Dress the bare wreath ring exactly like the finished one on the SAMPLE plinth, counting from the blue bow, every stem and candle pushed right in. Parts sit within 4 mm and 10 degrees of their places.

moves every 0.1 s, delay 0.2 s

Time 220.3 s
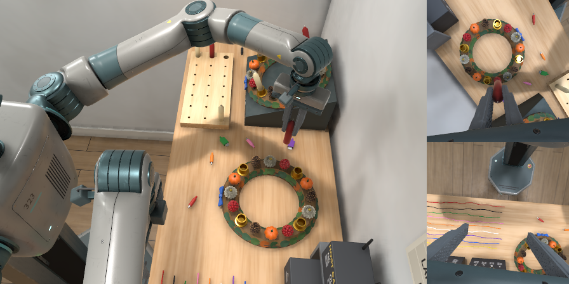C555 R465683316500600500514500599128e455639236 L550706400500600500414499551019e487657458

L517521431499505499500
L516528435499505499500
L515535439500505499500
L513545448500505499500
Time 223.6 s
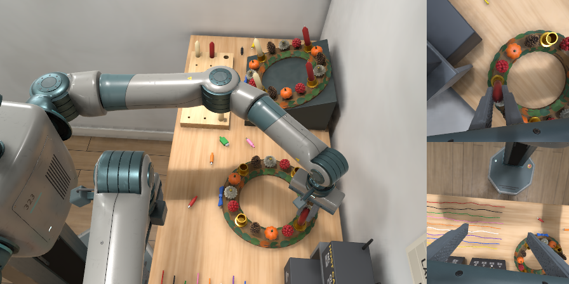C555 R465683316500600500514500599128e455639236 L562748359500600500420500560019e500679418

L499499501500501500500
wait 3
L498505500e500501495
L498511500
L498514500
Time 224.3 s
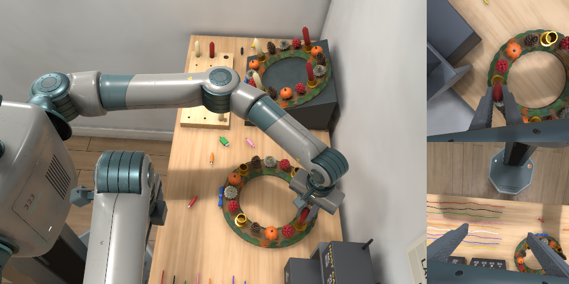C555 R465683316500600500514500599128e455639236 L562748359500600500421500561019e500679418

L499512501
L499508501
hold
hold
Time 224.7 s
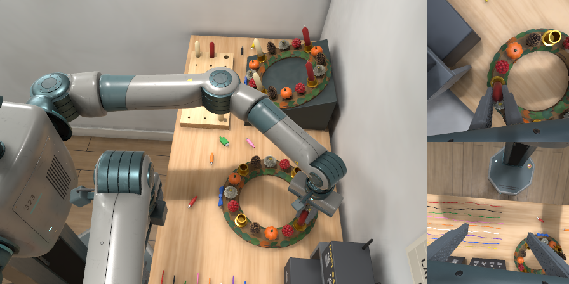C555 R465683316500600500514500599128e455639236 L562752359500600500421500561019e500680418

hold
hold
L499501501500500500515
L499499501500500500514
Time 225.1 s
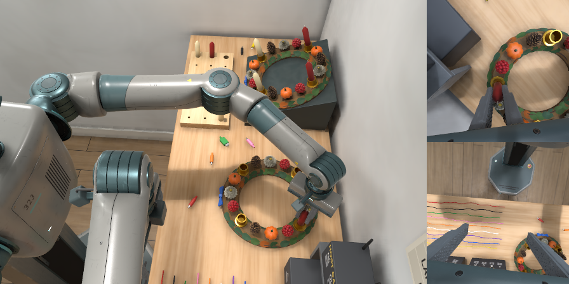C555 R465683316500600500514500599128e455639236 L562752359500600500421500561019e500680418

hold
L498494500
L498487500
L498476500
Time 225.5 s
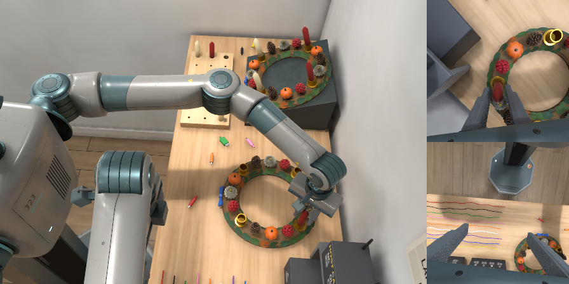C555 R465683316500600500514500599128e455639236 L562753359500600500421500561033e500680418

L499458501
L497445504
L488447518
L478459536
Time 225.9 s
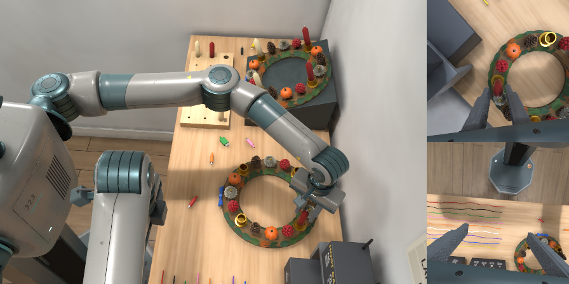C555 R465683316500600500514500599128e455639236 L562747359500600500421500561033e500677418

L469476553
L464488563
L462495566
L461499567
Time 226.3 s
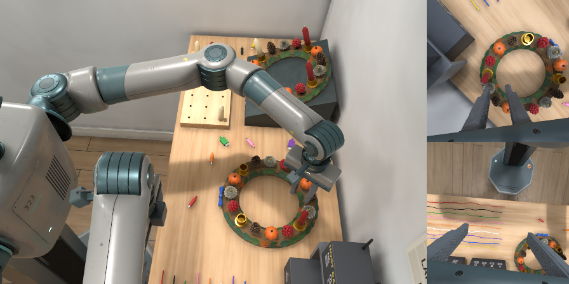C555 R465683316500600500514500599128e455639236 L556732369501600500421501561033e498669429

L460500566
L460500566
L460500567
L460500567e463502563
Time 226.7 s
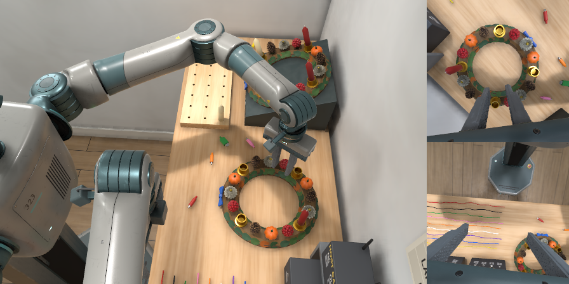C555 R465683316500600500514500599128e455639236 L544732390501600500421501561033e491669454

L460500567
L460500567
L460500566
L461500566
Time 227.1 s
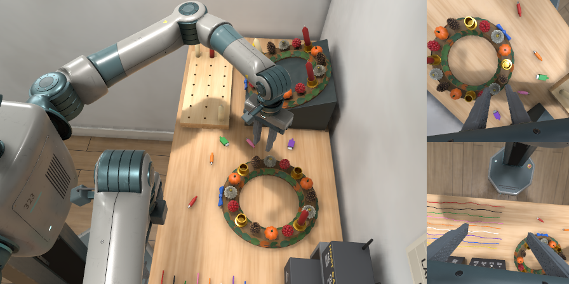C555 R465683317500600500514500599128e455639236 L534732409501600500421501561033e480670475

L461499566
L461500566
L461502565
L461506565
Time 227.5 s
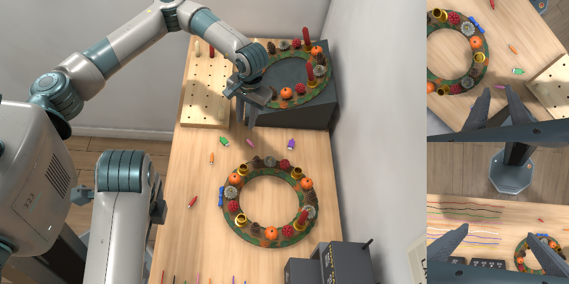C555 R465683317500600500514500599128e455639236 L521732433501600500421501561033e464672493

L462514563
L465522558
L472529544
L481531529
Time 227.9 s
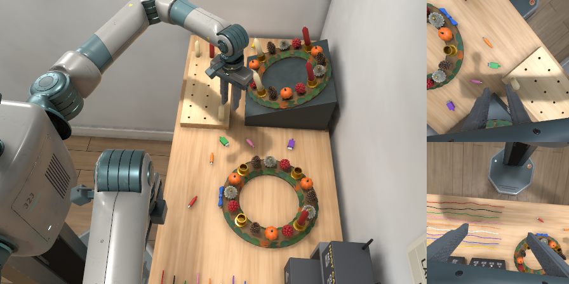C555 R465683317500600500514500599128e455639236 L509735453501600500421501561033e446675506

L490523514
hold
hold
L498500500
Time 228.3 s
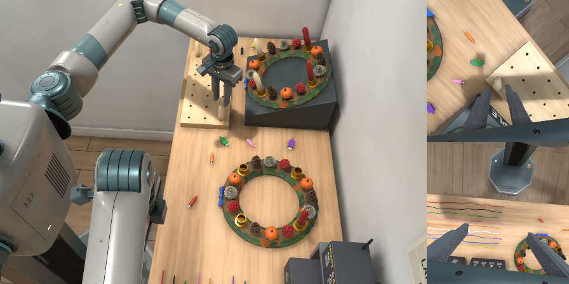C555 R465683317500600500514500599128e455639236 L503744463500600500421500561033e434679512

hold
hold
hold
hold
